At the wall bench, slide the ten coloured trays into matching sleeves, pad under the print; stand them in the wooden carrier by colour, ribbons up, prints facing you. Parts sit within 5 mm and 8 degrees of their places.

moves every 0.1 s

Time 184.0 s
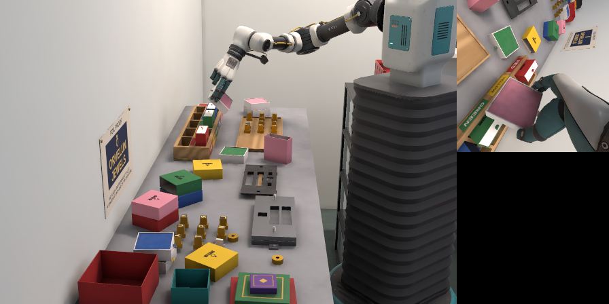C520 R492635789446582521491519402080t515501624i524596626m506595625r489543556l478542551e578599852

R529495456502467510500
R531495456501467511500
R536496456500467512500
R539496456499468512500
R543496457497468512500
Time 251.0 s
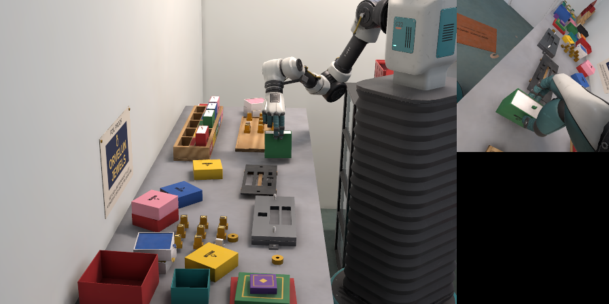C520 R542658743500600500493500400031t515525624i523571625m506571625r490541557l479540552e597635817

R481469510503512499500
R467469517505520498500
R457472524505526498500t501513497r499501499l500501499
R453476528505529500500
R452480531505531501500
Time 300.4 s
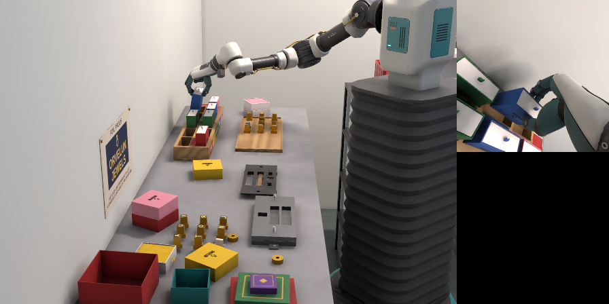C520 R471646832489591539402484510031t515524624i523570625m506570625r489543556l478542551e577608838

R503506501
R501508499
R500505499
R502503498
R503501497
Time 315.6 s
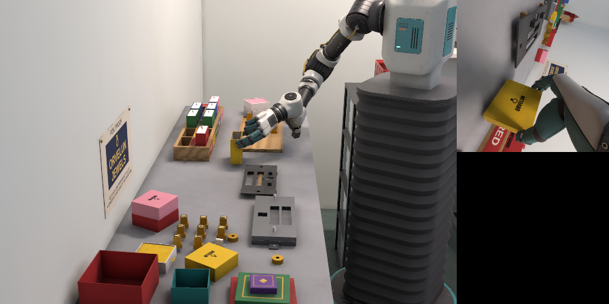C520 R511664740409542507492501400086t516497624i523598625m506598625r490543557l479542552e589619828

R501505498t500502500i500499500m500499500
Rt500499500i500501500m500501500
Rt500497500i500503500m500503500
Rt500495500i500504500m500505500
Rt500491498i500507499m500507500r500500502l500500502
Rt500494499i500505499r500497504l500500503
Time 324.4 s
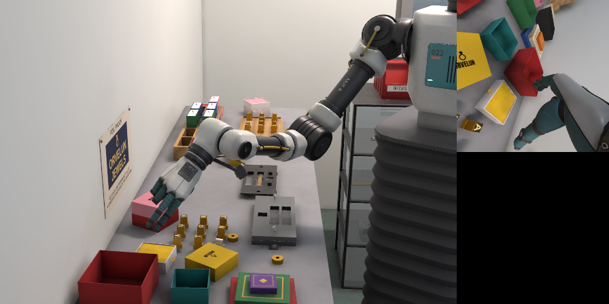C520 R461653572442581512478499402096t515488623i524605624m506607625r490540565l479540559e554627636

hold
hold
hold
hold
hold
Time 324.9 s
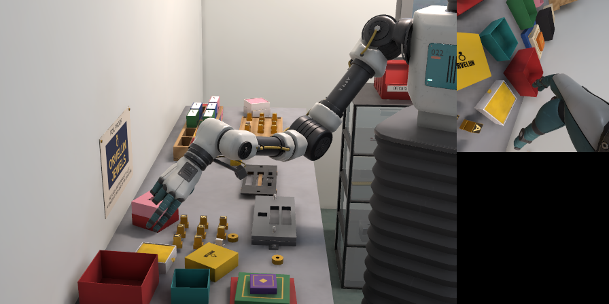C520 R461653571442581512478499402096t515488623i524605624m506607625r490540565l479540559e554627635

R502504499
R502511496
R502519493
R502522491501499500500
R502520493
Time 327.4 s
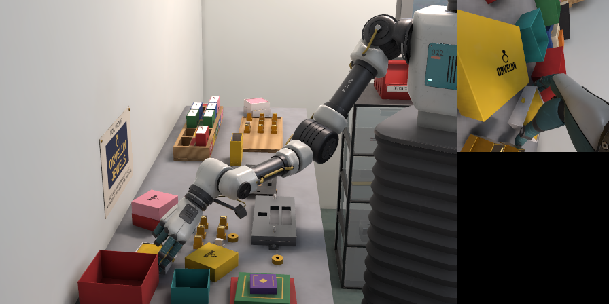C520 R461677567443581513479501402093t515492623i524599625m506601625r490540565l479540559e557627629

Rt500502502i500498501m500501500
Rt501508504i500496502m500502501r500501499l500500499
R501499500t501513504i500493502m500499501r500500497l500500497
Rt501513502i500492501m500495500
Ri499492501m500495500r500500497l501501498
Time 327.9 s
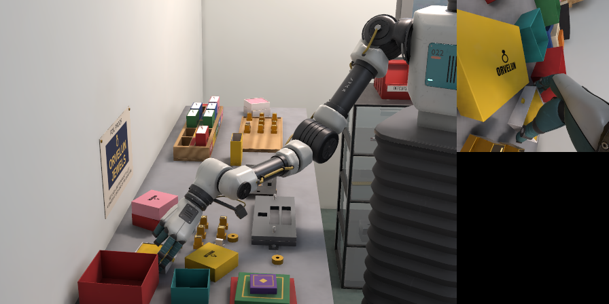C520 R461677567443581513479501402085t514497626i524597626m506597626r490540563l478540557e557627629

Ri499491501m500496500r500500497l501501498
Rt501510501i499490501m500495500l501501498
Rt500510501i500490501r500500497l500500498
hold
R502493501t500511501i500492501r500501497l500500498
R502485501500501500500
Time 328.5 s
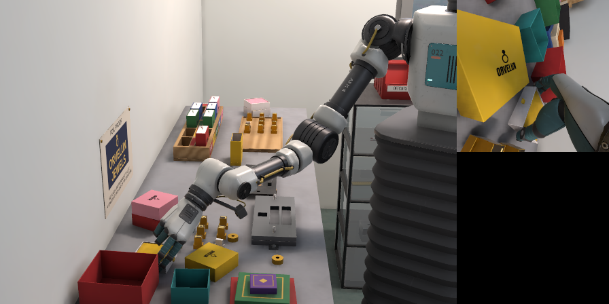C520 R461677567443581513479501402082t515498625i524595626m506595626r491540559l479541553e557627629

R502475503499503499500
R503467506497507497500r499501499l500501498
R505464511494514494500
R507463516491522492500
R509467521488528491500r500501499
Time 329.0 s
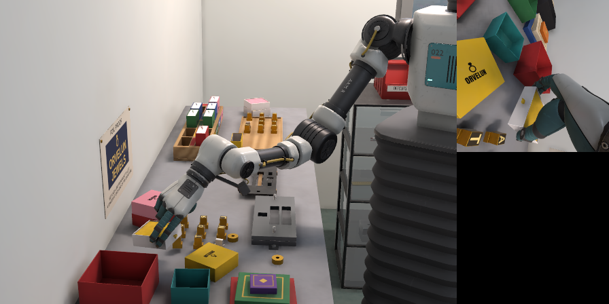C520 R463662572452587516460495408082t515498625i524595626m506595626r490542557l478542551e557629634

R511471523487530492500
R511475524485531494500
R511478523484531496500
R511481523483530497500
R511482524482529499500
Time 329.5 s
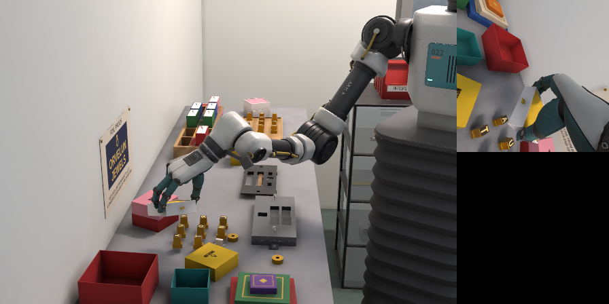C520 R469650584470595511419480445081t514498625i524595626m506595626r490542556l478542551e560633643

R511484524480529501500
R512485524479528502500
R512487523479527503500
R513487524477526505500
R513488523476524507500
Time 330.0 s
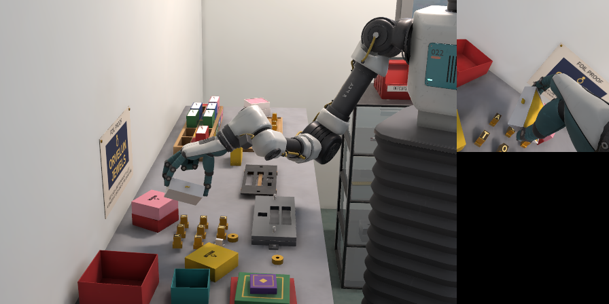C520 R474643595466593490406466501081t514498625i524595626m506595626r490542556l478542551e565637655

R513489523476523508500
R513491522475522509500
R512492521475520510500
R512492520474518510500
R512493520474516511500
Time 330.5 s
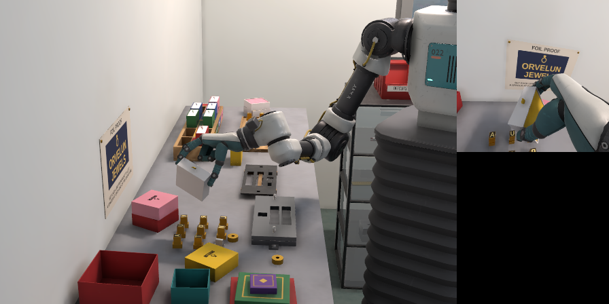C520 R480639606444576468422463550081t514498625i524595626m506595626r490542556l478542551e573640668

R512494519474515512500
R511495518474513512500
R510495516475511511500
R510496515477510511500
R508497512481507510500
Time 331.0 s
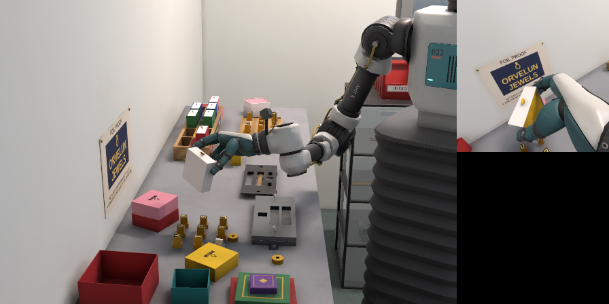C520 R484635615422544455442479579081t514498625i524595626m506595626r490542556l478542551e580640679

R506498509485505507500
R503498505491503504500
R501498501496501502500
R501499499
R501499499
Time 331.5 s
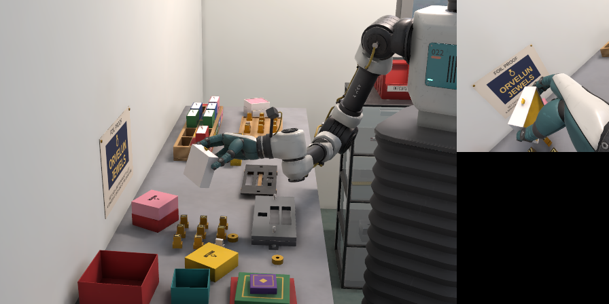C520 R485635618417532453447487584081t514498625i524595626m506595626r490542556l478542551e582640682

Rt502510501m500497501r500501500
hold
hold
Rt501511501i499491500m500496500
R500499498
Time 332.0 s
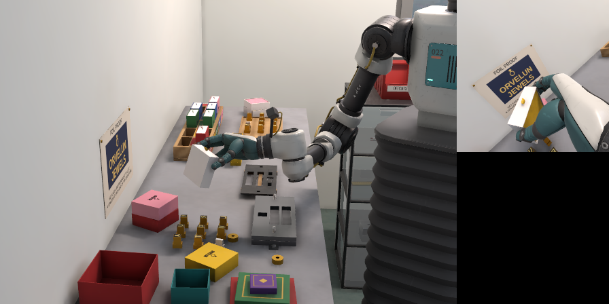C520 R485635618417532453447487584081t515498625i523594626m506594626r490543556l478542551e582640682

hold
hold
hold
B500499497
B499498489
B497496476
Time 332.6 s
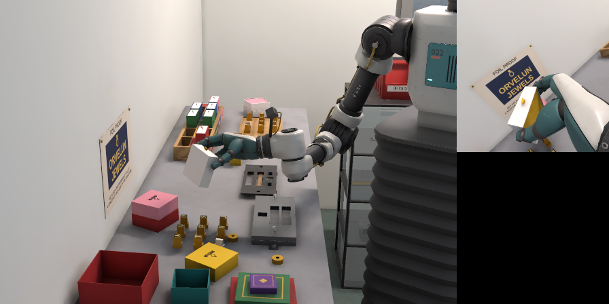C520 R485635619417532454449487585081t515498625i523593625m506594626r490543556l478542551e582640682

B495494463
B494492451
Rt500512501i500493501 B493491442
B491489434
B490488428
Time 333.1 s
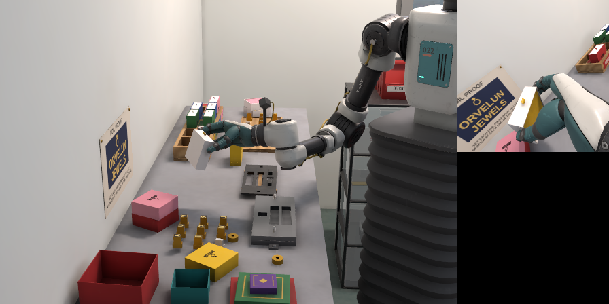C520 R484635654410532471465487593081t515498625i524594625m506594626r490543556l478542551e591640698

B490488423
B491488422
B490488422
B490488425
B491489430
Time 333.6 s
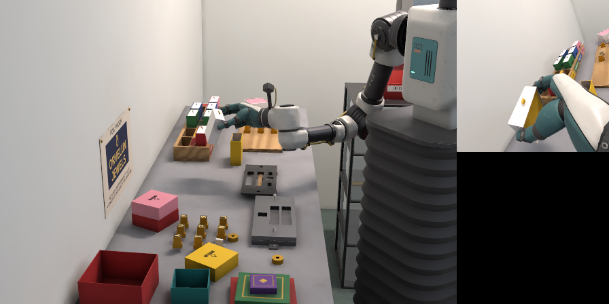C520 R495635707405532497493487599081t515498625i524594625m506594626r490543556l478542551e611640718

B492490436
B493491445
B495493456
B496495467
B498497479
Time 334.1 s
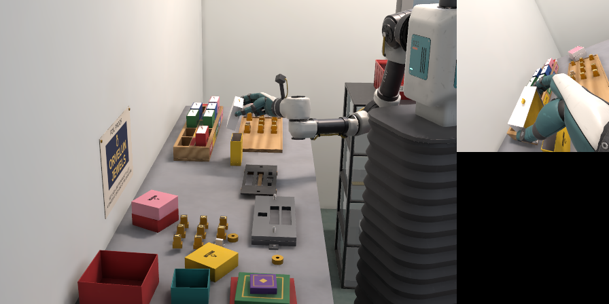C520 R511635739406532515511487599081t515498625i524594625m506594626r490543556l478542551e626640728

hold
hold
R499500498 B500500500
R501504496
R503509494500500499500
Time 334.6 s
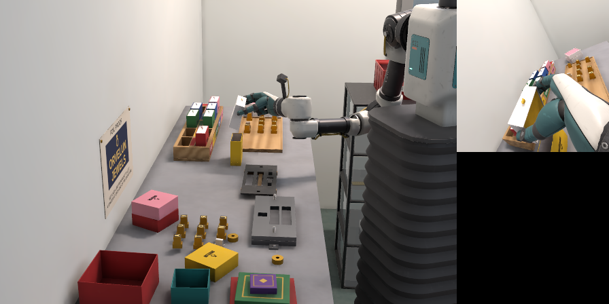C520 R512635740407532517513487598081t515498625i524594625m506594626r490543556l478542551e628640728

R503512494501501498500
R502512494
R501507496
hold
R500499499
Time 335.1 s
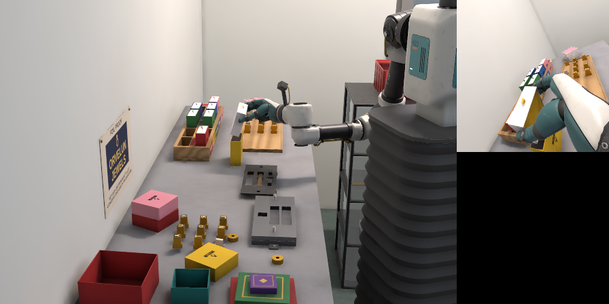C520 R513640739407533518514486598081t515498625i524594625m506594626r490543556l478542551e629642724

hold
hold
R500503499500500501500
R500508499
R500509499501501501500
R500506499
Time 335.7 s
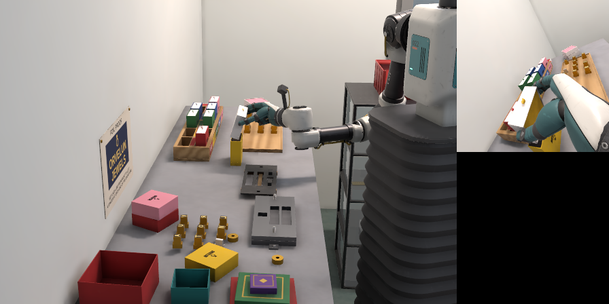C520 R513643739407532518514486598081t515498625i524594625m506594626r490543556l478542551e630642723

R501503498
R503502497
R504500496
R504499496
R503498496499500498500
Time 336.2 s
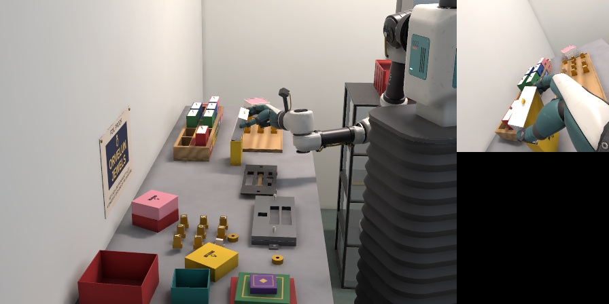C520 R514645738407532519515485598081t515498625i524594625m506594626r490543556l478542551e631642722

R501498497499499495500
R497497498499499492500
R495497499498500489500i499491501
R494498499497500488500
R494499499497500489500
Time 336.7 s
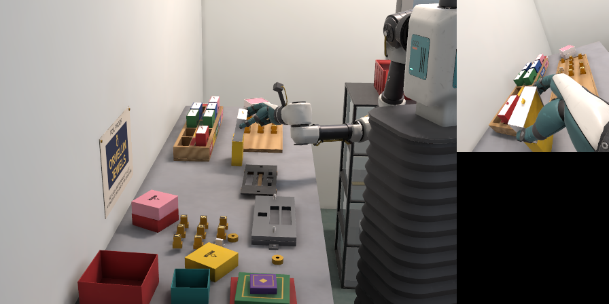C520 R513645737413546517512487598081t515498625i523594626m506594626r490543556l478542551e628643721

R495501500497500491500
R496504501496500492500
R495506503494500494500
R495507505493500496500
R495508506494500498500
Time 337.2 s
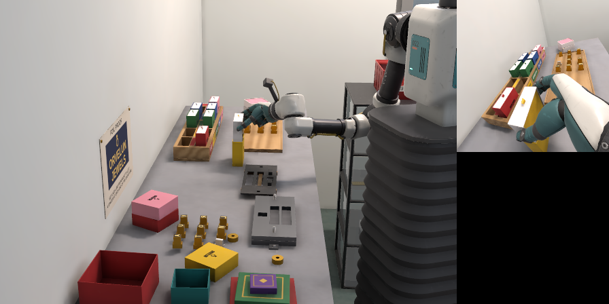C520 R511648739419558512510494599081t515498625i523594626m506594626r490543556l478542551e623642722

R497508505496500499500
R498504502
hold
hold
hold
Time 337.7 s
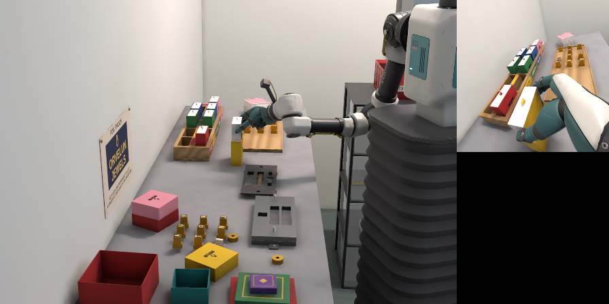C520 R510651740420559509510498599081t515498625i523594626m506594626r490543556l478542551e622641724

hold
R500504499
R500510499
R501513499
R501512499t500509501i500494501m500497500
R501507499t500503500i500498500m500499500
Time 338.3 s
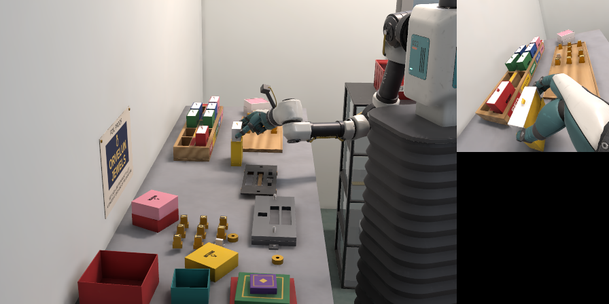C520 R510656740420559510510498599081t515498625i523594626m506594626r490543556l478542551e623642723

R500502499t500499500i500501500m500501500
Rt500497500i500503500m500503500
Rt500496500i500505500m500505500
Rt501492499i500511499m500510500r500498503l500499504
Ri500508499r500498506l500499503
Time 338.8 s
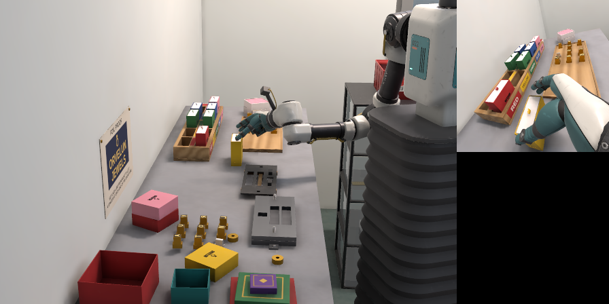C520 R510657740420559510510498599094t514492624i524601625m506600626r490542557l478541552e623642722

Ri500505499m500506499r500499504l501498506
Rr500500502l500500503
Rr500500502l500500503
Rl500500502
Rr500500502
Rr500500502
Rr500500502l500500501
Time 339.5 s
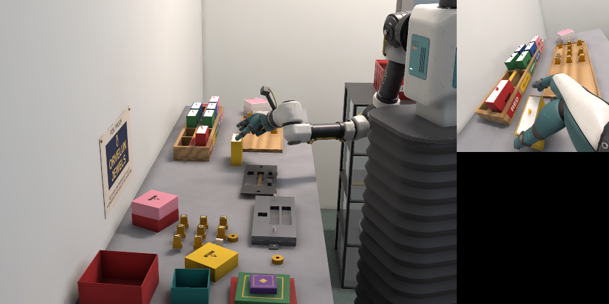C520 R510657740420559510510498599096t515488623i524604625m506606625r490541564l478540558e623642722

Rr500500502
hold
Rr500499501l501499501
Rr500499501
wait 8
R500490499
R500483500500499499500t500510502i500494501m500494500
R498481501501495496500t500517502i500488501m500488500
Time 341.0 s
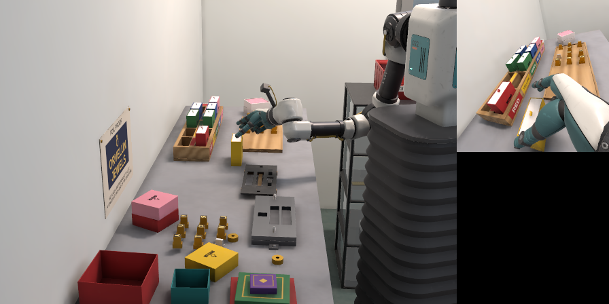C520 R510654740420559509510498600096t515490623i524602625m506605625r490540566l479539560e623642724

R496486502503490491500t500515501i500490500m500488500
R493491503506484485500t500510500m500488500
R491496504508479482500t500508499i500494499m500488500
R490498504509476481500t500505500i500491500m500495500
R491499503509475481500i500496500m500495500
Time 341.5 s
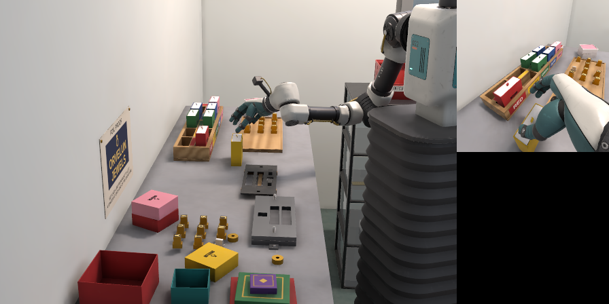C520 R507651742437577495478489597063t515509624i523587626m506586625r490540566l479539560e619635737

R493498501509474481500i500496500
R495498500510474483500t500503500i500501500
R496497499510473484500t500501500i500498500
R497496498510472485500t500504500i500498500m500497500r500500499l500500499
R498495498510471486500t500499500i500498500m500499500r499500500l500501500
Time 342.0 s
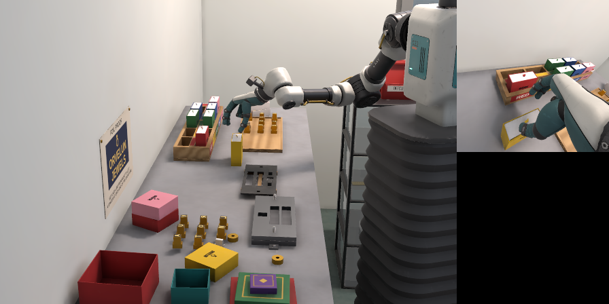C520 R505651742468594487433487573057t515511625i523584626m506583625r490540566l479539560e614622752

R500495497510471487500l500501500
R501495497510471488500m500501500r500500501l500500501
R501495496509471489500
R502496496508472491500
R502497496508474493500
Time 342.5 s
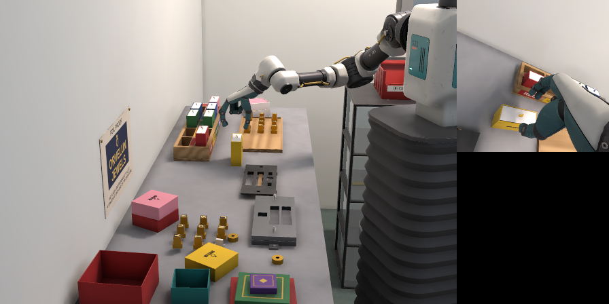C520 R506650741494600494404496528058t515510625i523583626m506583625r490540566l479539560e610608762

R503500497506480495500l500500499
R502503497504487497500
R501502498502494498500
hold
R500499499500500500500
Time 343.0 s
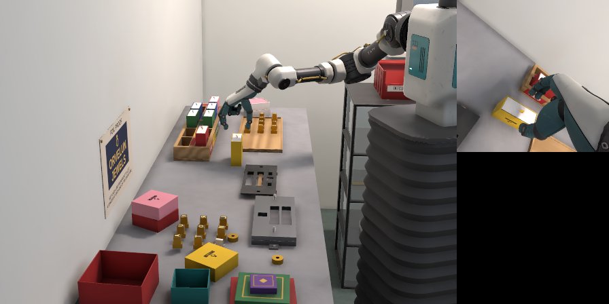C520 R507651740500600500400500507058t515510625i523583626m506583625r490540566l478539559e609606763

hold
hold
R501506498t500502500i500499500m500499500r500500499
R501514498500499500500t500507499i500497499m500496499r500500498l501500499
R501519498t500502500i500499500m500499500r500500499l501500500
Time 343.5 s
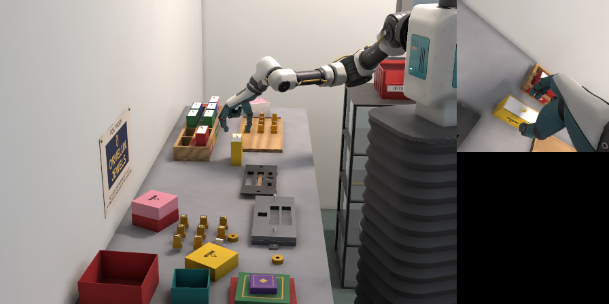C520 R507654740500600500400500507055t515512624i523582625m506582625r490540566l479539559e609610761

R501519499t500508500i500496500m500496500r500500499l500500499
R501517499t500499500i500499500m500500501r500500501l500500501
R500513499
R500507499m500501500
Ri500501500
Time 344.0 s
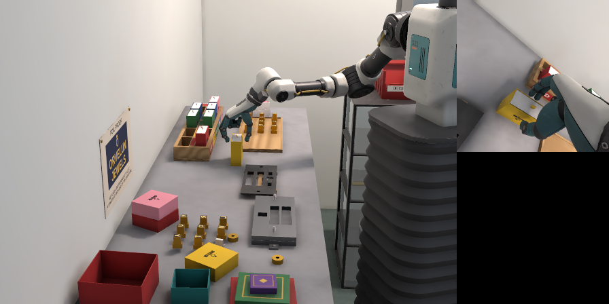C520 R507662740500600500400500507051t515514624i523580625m506580626r490540566l479539560e611617756

hold
Rt500506500i500494500m500494500
Rt500512500i500488500m500488500
Rt500508500i500492500m500491500
Rt500504499i500499499m500498499r500500499l500500499
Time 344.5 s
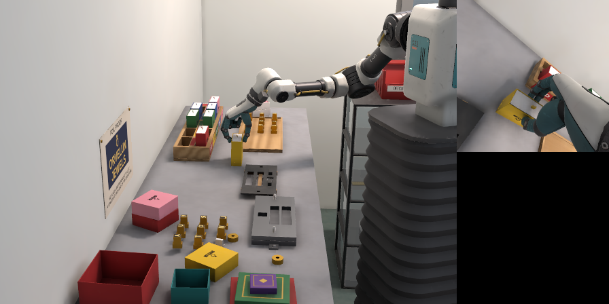C520 R507662740500600500400500506034t515522624i523571625m506571626r490540566l479539560e611617756

Rt500509498i500497499m500497498r500500497l500500498
Rt501514497i500494499m500495498l501500497
Rt501512498r500500497
Rt501511498i499494499m500493499r500500497l501501497
Rt501512498i499493499r500500497
